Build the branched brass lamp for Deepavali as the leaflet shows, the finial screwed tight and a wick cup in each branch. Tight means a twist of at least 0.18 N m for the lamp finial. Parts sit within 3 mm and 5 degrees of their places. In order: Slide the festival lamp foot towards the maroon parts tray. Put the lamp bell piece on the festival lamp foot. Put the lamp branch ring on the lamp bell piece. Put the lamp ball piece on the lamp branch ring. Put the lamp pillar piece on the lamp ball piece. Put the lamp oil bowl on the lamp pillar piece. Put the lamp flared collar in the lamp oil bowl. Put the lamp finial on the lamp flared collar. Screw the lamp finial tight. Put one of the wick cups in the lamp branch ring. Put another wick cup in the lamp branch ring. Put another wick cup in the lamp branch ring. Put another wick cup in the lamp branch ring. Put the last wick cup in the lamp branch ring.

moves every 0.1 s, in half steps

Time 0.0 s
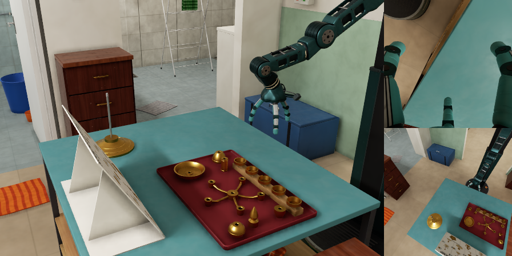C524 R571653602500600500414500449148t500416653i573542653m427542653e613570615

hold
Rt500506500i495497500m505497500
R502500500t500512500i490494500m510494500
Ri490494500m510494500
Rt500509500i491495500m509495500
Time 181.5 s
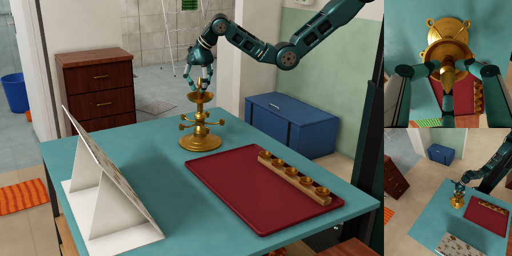C524 R501614596500600500598500480028t500478653i519511653m481511653e578585596

R500500500500554500500t500503499i498499499m503499499
R500500498500596498500t500508497i491495496m510494496
R500500498500614500500t500510496i488493494m513493494
R500500500500616500500t500512495i486492493m513492493
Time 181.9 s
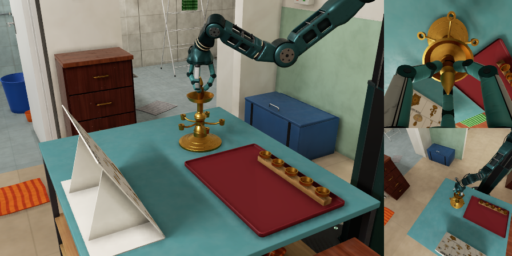C524 R501615596500600499566500425022t500480652i516509651m484509652e575581592

R500500500502616500500
R500498500502616498500t500510495i488493494m511494494
R500498500502610500500t500510496i489493495m510494495
R498498500500600500500t500508497i492495496m508495496
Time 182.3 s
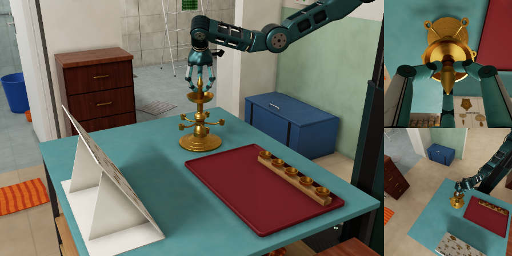C524 R501615596499600500492500400021t500480652i516509651m484509652e566568588

R500498500500564500500t500503499i497498499m503498499
R500498500500520500500t500499500i500500499m499500500
R500500500500466500500i501500500
R500500500500422500500t500498500i501501500m499501500
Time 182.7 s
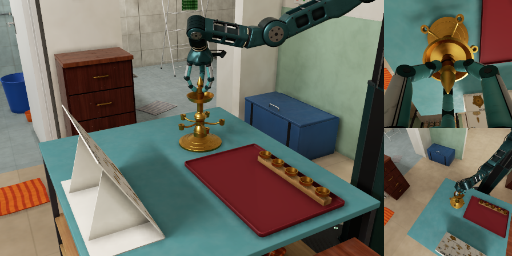C524 R501615596500600500490500401025t500479652i518510652m483510652e563562588

R502500500500396500500t500498500i501501500m498501500
R502500502500386500500t500496500i503501500m497502500
R502502502500384500500
R500502502500384500500m497502500
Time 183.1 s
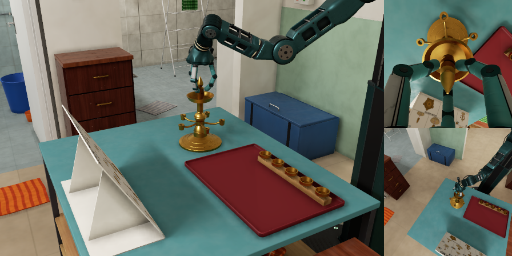C524 R501615596500600500564500423031t500475653i520512652m480511652e573578590

R500500502500384500500
R500500502500386502500t500501500i500500501m500500501
R500500502498418502500t500505500i497498501m503498501
hold
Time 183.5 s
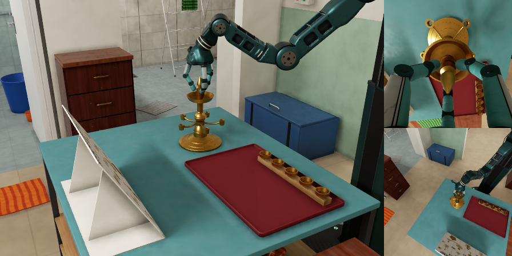C524 R501615596500600500598500480029t500477653i520511653m480511653e578585596

R500500500500526500500t500501499i499499499m502499499
R502500498500578498500t500507497i490494495m510494495
R500500498500608500500t500513494i484490491m517490491
R498500498500616500500t500516493i481489489m520489489
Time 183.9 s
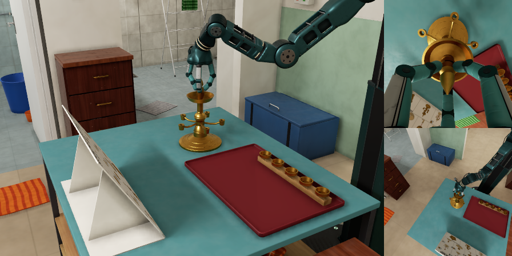C524 R501615596500600499573500432021t500480651i516509651m484509651e576583593

R498500500502616500500t500519491i478487487m522487487
R498498500502616500500t500518492i479488488m520488488
R500498500502612500500t500516493i480488489m519489489
R498498502500606500500t500515493i482489490m518490490
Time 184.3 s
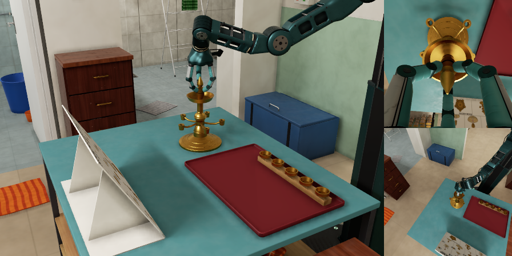C524 R501615596499600500501500400020t500481652i516509651m485509651e567570588

R500498502500584500500t500514493i483490490m516490491
R500498502500546500500t500513494i484490491m515491492
Rt500512494i486491492m514492492
Rt500511495i487492493m513492493
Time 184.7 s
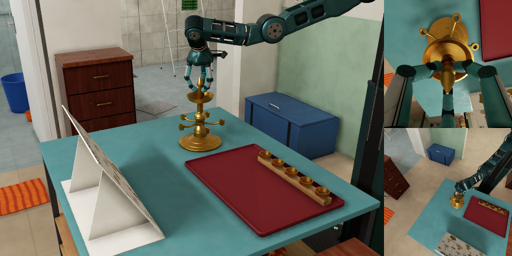C524 R501615596500600500472500404021t500481652i516509651m485509651e562559588

Ri487492493m512493493
Rt500506498i493495497m507496497
Rt500501500i499499500m501500500
R500500502500480500500t500499500i501500500m499500500
R500500502500440500500t500499500i501501500m499501500
R500502500500406500500t500498499i501501499m499501499
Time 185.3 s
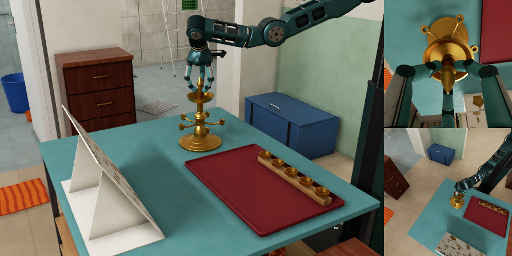C524 R501615596500600500490500401025t500479652i518511652m483510652e564565588

R502502500500390500500t500497499i501501499m498501499
R502500500500386500500i502501499m498501499
R502500502500384500500t500498500m498501500
R502500502500384502500m497502501
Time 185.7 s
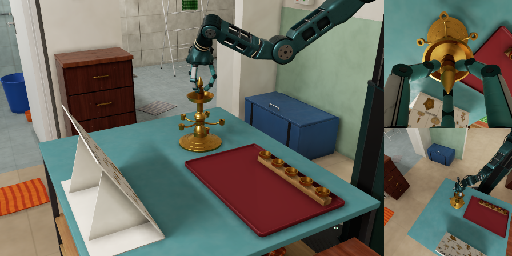C524 R501615596500600500564499423029t500476651i520511651m481511651e573580591

R500500502500384502500t500499501i502501501
R500500502500398502500t500501501i499499501m501499501
R500500502500440500500t500503501i498499501m503498501
R500502500500494500500t500504500i497498500
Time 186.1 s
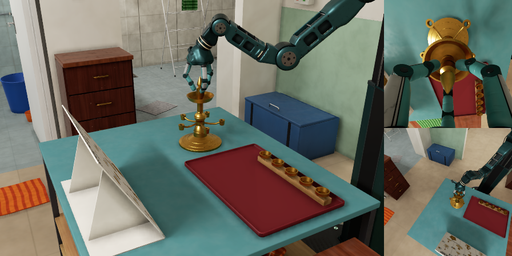C524 R501615596500600500598500480030t500477652i520512652m480511652e578585596

R500500500498554500500t500501499m502499499
R500500498498596500500t500507497i490494496m510494495
R500500498500614500500t500513494i483490491m517490490
R498500500502616498500t500518491i478487486m522487486
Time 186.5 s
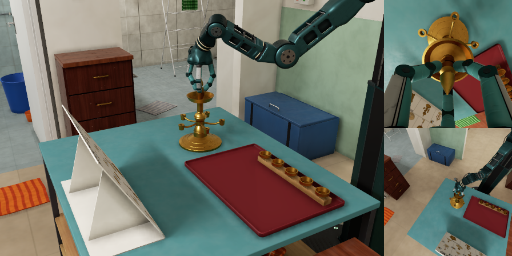C524 R501615596500600499573500432022t500480651i516509651m484509651e575582592

R498498500502616498500t500518491
R500498502502614500500t500517492m520488488
R500498502500610500500
R500498502500600500500t500513494i483490490m516491491
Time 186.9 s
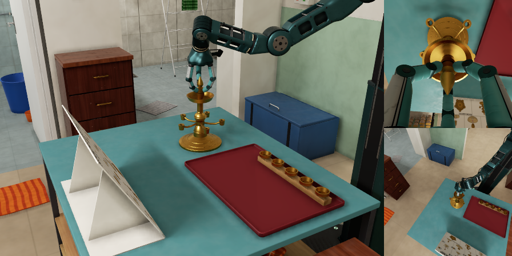C524 R501615596500600500501500400020t500481651i516509651m485509651e566568588

R500498502500564500500t500505498i493496497m506496497
R500498502502520500500t500499500i501500500m499500500
R500498502500466500500t500499500
R500500500498422500500t500498500i501501500m499501500
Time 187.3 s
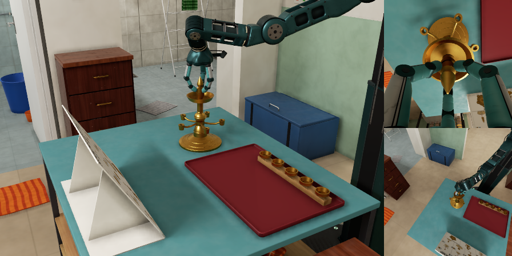C524 R501615596500600500482500402024t500479651i518510652m483510651e563562588

R502500500500396500500t500498500i501501500m498501500
R502500500500386500500i501500499
R502500502500384500500
R500500502500384502500t500499500i502501500m498501500
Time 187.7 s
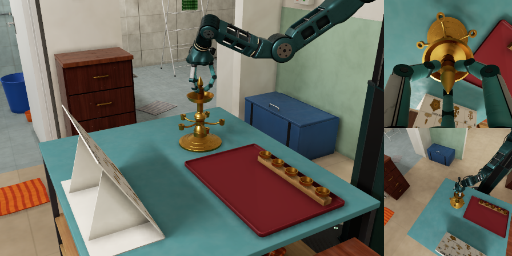C524 R501615596501600499556499417027t500477651i519511651m482511651e572578590

R500502502500384502500m498501500
R500502502500386502500t500499501i502501501m499501501
R500500502500418500500t500503501i498499501m502499501
R500500502500462500500t500503501
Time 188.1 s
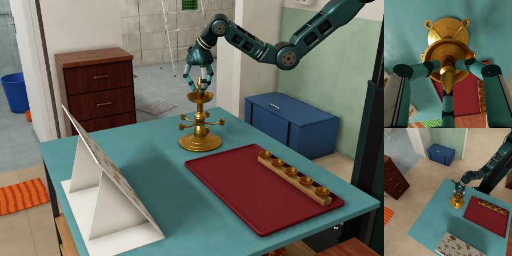C524 R501615596500600500597500477030t500477652i520512652m480511652e578585596

R500500500498492500500t500504500i497498500m504498500
R502500500498504500500t500505500i496498500m500500501
R502500500500536500500t500505500i496498500m499500500
R502500500500580498500t500500499i496498500
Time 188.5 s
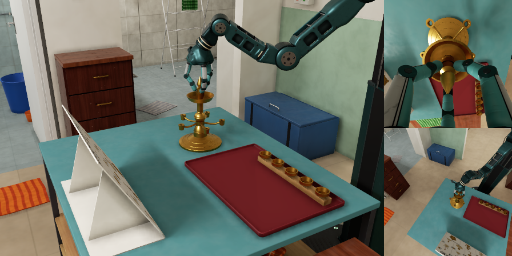C524 R501615596500600500596500472024t500480653i517510653m481511653e578585596

R500500498500608498500t500507496i493496496m511494495
R500500498500616500500t500517491i481489488m522487488
R499500496502616500500t500525486i472484479m531482479
R500498498502618500500t500525486i471483478m530482478
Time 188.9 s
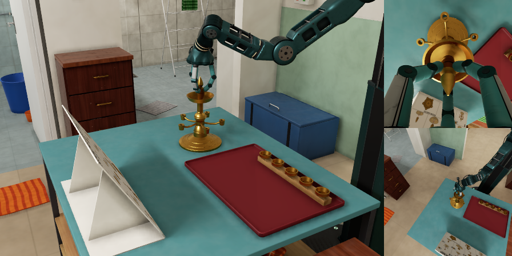C524 R501615596500600499549499413020t500483652i516509652m483510652e572578590

R500498498502614500500i471483479m530483479
R498498498502606500500t500523487
R498496498502584500500
R498496498502548500500
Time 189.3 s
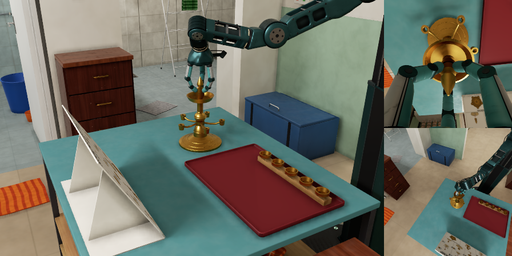C524 R501615596499600500479500402020t500483651i515509651m483510652e563562589

hold
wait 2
Rt500513494i483490490m518490490
Rt500501499i498499499m502499499
Rt500499500i501500500m499500500
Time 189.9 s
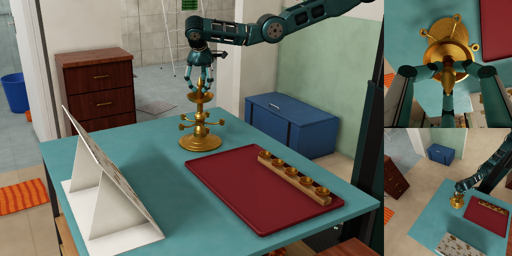C524 R501615596500600500472500404023t500481652i517510652m482510652e562560588

Rt500499500i501501500m499501500
Rt500499500i501501500m499501500
Rt500498500i501501500m498501500
R500500500t500495500i504502500m496502500
Rt500494500i505503500
Ri504502500
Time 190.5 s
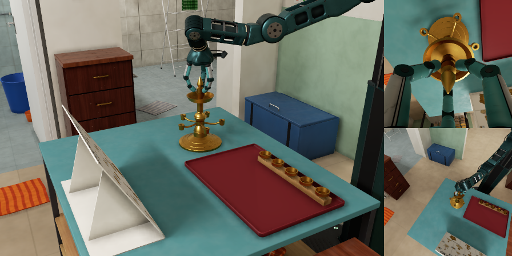C524 R501615596499600501472500404032t500476652i521512652m479512652e562559588

Ri502501500
hold
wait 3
R500502500
hold
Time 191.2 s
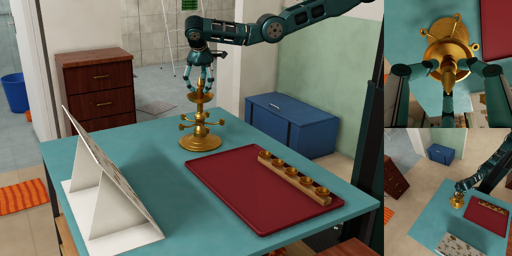C524 R501615596500600501472500404036t500474652i523513652m478513652e562559588

R500502500
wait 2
R500500500500498500500
R500500498500490500500
R500500498498456500500
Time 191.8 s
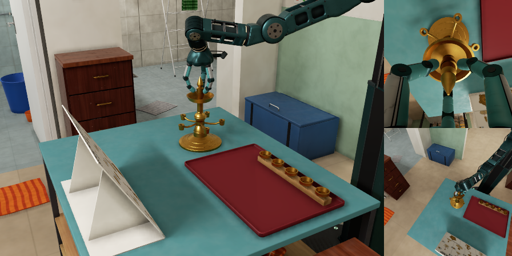C524 R501615596499600500475500403036t500474652i523513652m478513652e562560588

R500500500498420500500
R502500502500396500500
R502500500502388500500
R502500502502384500500
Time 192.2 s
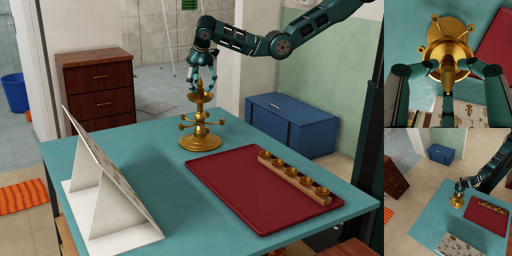C524 R501615596500600499539499408036t500474652i523513652m478513652e570575589

R502500502500384500500
R500500502498382502500
R500500502498386502500t500501500i499499500m501499500
R500500502500422502500t500504500i496498500m504498500
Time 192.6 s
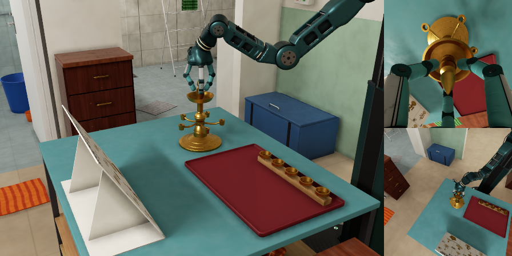C524 R501615596500600500594500467036t500474652i523513652m478513652e577585595

hold
Rt500504500i496498500m504498500
R500500500500506498500t500504500i496497500m504498500
R500500500500540498500t500504500i496498500m504498500
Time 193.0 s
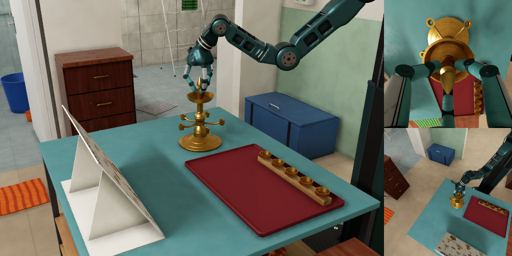C524 R501615596500600500598500479026t500479652i519511652m482510652e578585596

R500500500500582500500t500504500i496497500m504498500
R500500500500608500500t500502500i497498499m503498499
R500500500500616500500t500511495i485492492m516491491
R500500498502616500500t500520489i475486483m527485482
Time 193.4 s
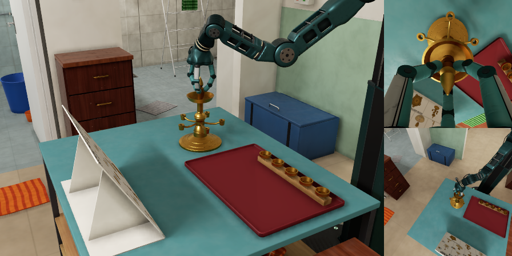C524 R501615596500600499563499423022t500480653i516509653m483510653e574580591

R498500500502616500500t500525485i470483477m532482476
R498498500500610500500t500524486i471483479m531482477
R498498500500604500500t500523487
R498498500500580500500
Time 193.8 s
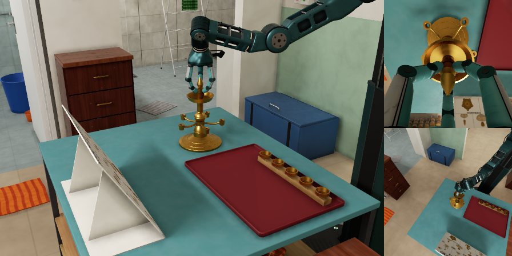C524 R501616596500600500490500400020t500482651i515509652m484509652e564565589

R500496500502542500500
hold
hold
R500498500498500500500
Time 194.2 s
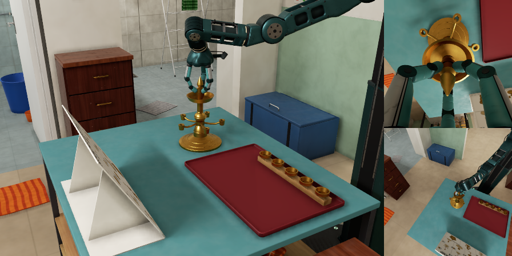C524 R501615596500600501472501404020t500482651i515509652m484509652e562560588

Rt500517491i477488486m525486484
Rt500509496i488493494m513492493
Rt500501500i499500500m501500500
Rt500499500i501500500m499500500
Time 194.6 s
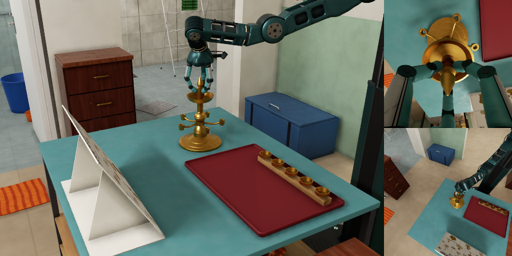C524 R501615596500600500472500404023t500480652i517510652m483510653e562559589

Rt500499500i501501500m499501500
Rt500499499i501501499m499501499
Rt500498499i502501499m498501499
Rt500494500i505503500m495503500
Rm496502500
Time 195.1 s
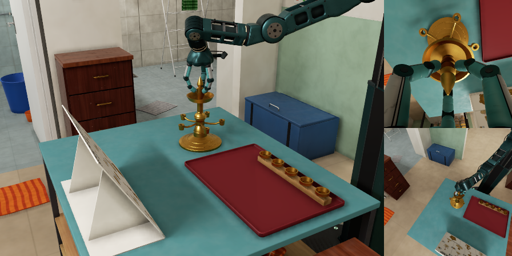C524 R501615596500600500472500404032t500476652i520512652m479512652e562559589

Rt500497501
hold
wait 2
R500498500500498500500
R500498500500490500500t500499500
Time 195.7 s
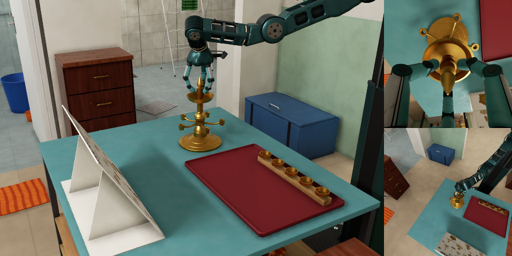C524 R501615596500600500473500404036t500474652i523513652m477513652e562560589

R500500500500456500500
R500502500500420500500
R502500500500396500500
R502498500500388500500
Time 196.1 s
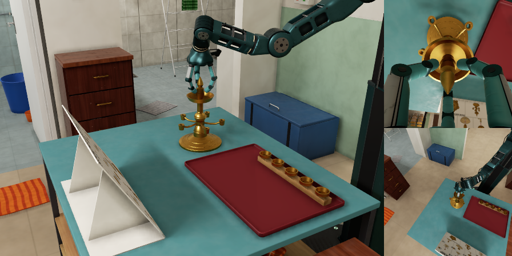C524 R501615595500600499530499405036t500473652i523513652m477513652e568572589

R502500502500384502500
R501500504500384502500
R500500502500384500500
R500500502500386500500t500502500i499499500m501500500
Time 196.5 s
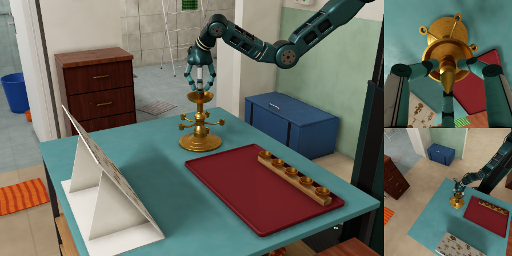C524 R501615596501600500590499457036t500473652i523513652m477513652e576583593

R500500502500422502500t500505500i496498500m503498500
R500500502500470502500
R500500500500532500500t500505500i496498500m503498500
R502502500498582498500i497498500m504498500
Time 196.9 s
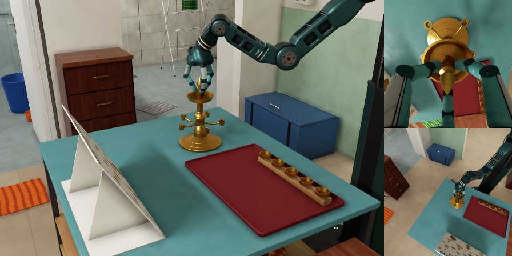C524 R501615596500600500593500464027t500479653i519511652m480511652e578585595

R500500498500610500500t500504498i495497498m505497498
R500500498500616500500t500511495i487492493m513493494
R498498498502616500500t500512494i486492492m514492492
R500498500502616500500t500513494i484491491m514492492
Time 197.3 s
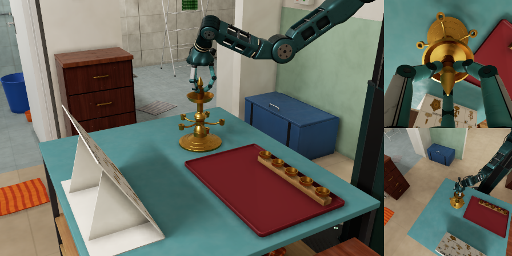C524 R501615596500600499538500407021t500481651i517510651m484509651e572577590

R500498500502612500500t500513494i483490491m515491492
R500498500500606500500t500514493i482489489m516491491
R500496500500580500500t500507497i491495495m508495496
R500496502500540500500t500501500i501500500m499500500
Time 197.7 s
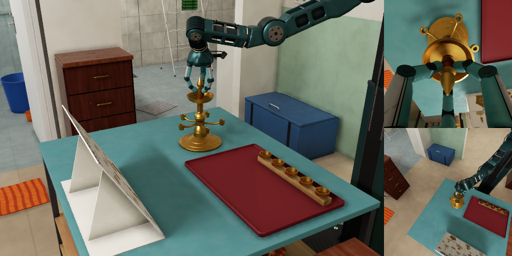C524 R501615596499600500474500403022t500481651i517510651m484509651e563562588

R500498500500488500500t500499500
R500498500500438500500t500498500i501501500m498501500
R502500500500404500500t500498500i501501500m498501500
R502500500500390500500t500498500m498501500
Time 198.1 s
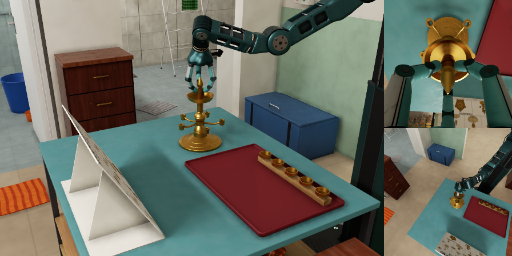C524 R501615596500600500520500402027t500478652i519511652m482511651e567570589

R502502500500384500500m498501500
R500500502500384500500m499500500
R500500502500384500500t500498500i502501500m498501501
R500500502500384502500t500498500i502501500m498501501
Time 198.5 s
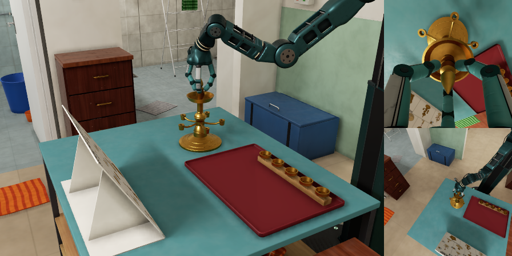C524 R501615596500600500586499448030t500476652i520512652m480511651e575582592

R500500502500400502500t500504501i497498501m501499502
R500500502500444502500t500504501i497498501m503498501
Rt500504500
R502502500500502498500t500506500i495497500m505497500
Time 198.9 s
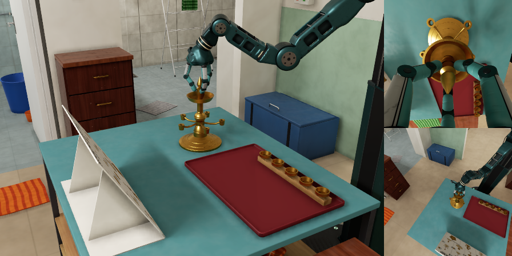C524 R501615596499600500598501481025t500480653i518510653m482511653e578586596

R502500500500522498500t500501500i495497500m501499500
R500500500500562498500t500503499i496497498m505497498
R500502500500596500500t500513493i484491490m517490490
R500500498500614500500t500523487i474485481m528484481
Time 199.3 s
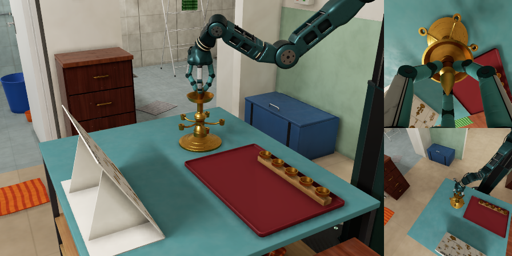C524 R501615596500600499578499438021t500481652i516509652m483510653e576583593

R500500498500618500500t500526485i470483477m531482477
R500498498502616500500t500524486
R500498498502614500500i471483478
R498498498502610500500
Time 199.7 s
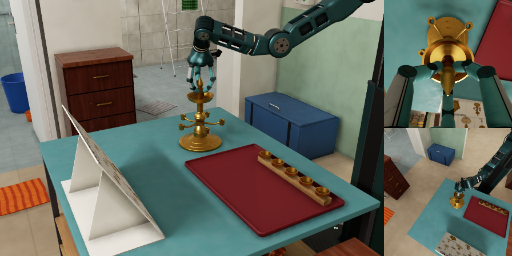C524 R501615596499600499509499400020t500482652i515509652m485509652e568572589

R498496500502598500500i471483479m529483479
R500496502502562500500
R502496502500526500500t500525486m527484481
hold
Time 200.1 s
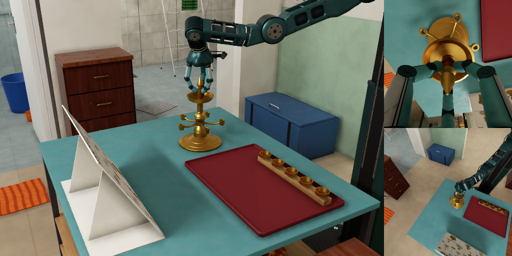C524 R501615596500600500473500404020t500481652i515509652m485509652e562560588

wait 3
Rt500513494i484490491m515491492
Rt500501500i499500500m501500500
Rt500499500i501500500m499500500
Rt500499500i501501500m499501500
